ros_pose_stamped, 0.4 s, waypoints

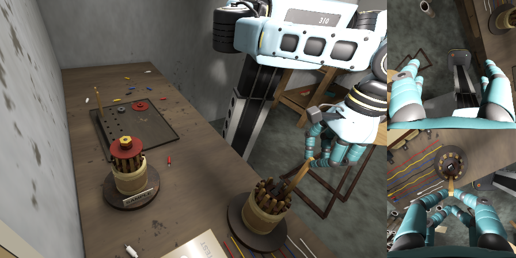R 568 -142 1112, -1 -1 -100, -100 0 1, 4, tips 19 -11 130, 19 10 130, -19 5 130, -19 -5 131. L 421 151 1259, 0 0 -100, 0 -100 0, 112, tips 19 66 131, 19 -66 131, -19 -66 131, -19 66 131. Base. Camera 819 -469 1390, -76 13 -63, 7 99 11
right_pose: {position: {x: 0.5679, y: -0.1423, z: 1.1116}, orientation: {x: 0.706, y: -0.709, z: 0.000, w: 0.004}}
right_gripper: {position: 0.0042}
right_thumb: {thumb_x: 0.0186, thumb_y: -0.0107, thumb_z: 0.1299}
right_index: {index_x: 0.0186, index_y: 0.0097, index_z: 0.1303}
right_middle: {middle_x: -0.0186, middle_y: 0.0054, middle_z: 0.1304}
right_ring: {ring_x: -0.0186, ring_y: -0.0050, ring_z: 0.1305}
left_pose: {position: {x: 0.4212, y: 0.1513, z: 1.2585}, orientation: {x: 1.000, y: 0.000, z: 0.002, w: 0.001}}
left_gripper: {position: 0.1117}
left_thumb: {thumb_x: 0.0186, thumb_y: 0.0661, thumb_z: 0.1310}
left_index: {index_x: 0.0186, index_y: -0.0661, index_z: 0.1310}
left_middle: {middle_x: -0.0186, middle_y: -0.0661, middle_z: 0.1310}
left_ring: {ring_x: -0.0186, ring_y: 0.0661, ring_z: 0.1310}
base: {forward: 0.0000, left: 0.0000, turn_left: 0.000}

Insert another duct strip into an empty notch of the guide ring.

right_pose: {position: {x: 0.5679, y: -0.1424, z: 1.0510}, orientation: {x: 0.706, y: -0.709, z: 0.000, w: 0.003}}
right_gripper: {position: 0.0000}
right_thumb: {thumb_x: 0.0186, thumb_y: 0.0018, thumb_z: 0.1241}
right_index: {index_x: 0.0206, index_y: -0.0103, index_z: 0.1203}
right_middle: {middle_x: -0.0186, middle_y: -0.0157, middle_z: 0.1180}
right_ring: {ring_x: -0.0186, ring_y: 0.0160, ring_z: 0.1181}
left_pose: {position: {x: 0.4212, y: 0.1515, z: 1.2585}, orientation: {x: 1.000, y: 0.000, z: 0.003, w: 0.001}}
